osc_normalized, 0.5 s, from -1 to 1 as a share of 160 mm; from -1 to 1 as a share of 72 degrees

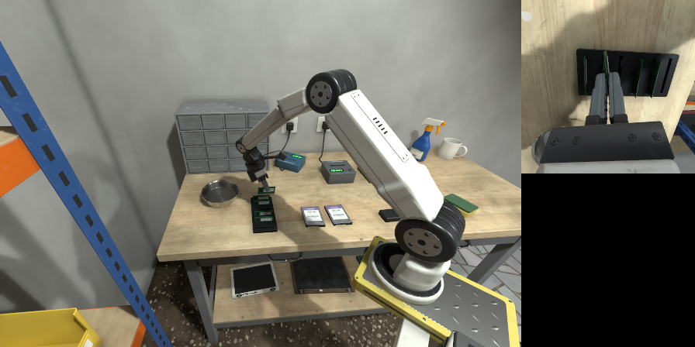R 569 -97 96, -29 -21 -93, -82 56 13, 3. Camera 167 412 586, 54 -64 -55, -76 -65 0

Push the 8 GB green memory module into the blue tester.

[0.105, -0.407, 0.021, 0.209, -0.035, 0.326, 0.99]
